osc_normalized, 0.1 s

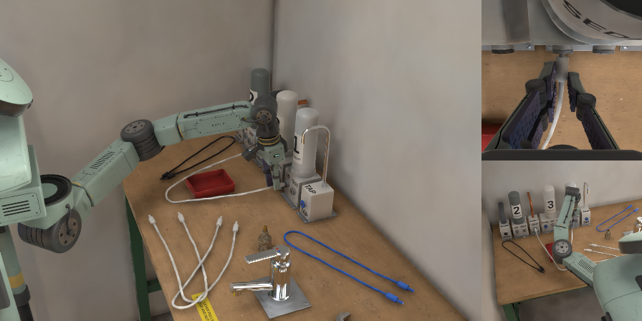R 862 81 64, 16 0 -99, -1 -100 0, 13. Base. Camera 251 -1147 949, 33 80 -51, 93 -38 1

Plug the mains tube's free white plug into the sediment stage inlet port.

[0.019, 0.000, -0.001, 0.005, -0.022, 0.002, 1.00, 0.000, 0.000, 0.000]
